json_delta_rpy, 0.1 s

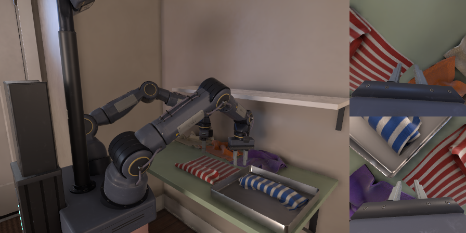R 623 -229 44, 0 0 -100, -77 63 0, 34. L 623 -2 43, 0 0 -100, 77 64 0, 33. Base. Camera -248 -771 489, 64 74 -22, 76 -65 -1

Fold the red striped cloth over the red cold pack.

{"right": {"position": {"x": 1.1, "y": -0.3, "z": -2.7}, "rotation": {"roll": 0.0, "pitch": -0.1, "yaw": -1.4}}, "left": {"position": {"x": 1.6, "y": -0.3, "z": -1.8}, "rotation": {"roll": -0.1, "pitch": -0.1, "yaw": 1.4}}}
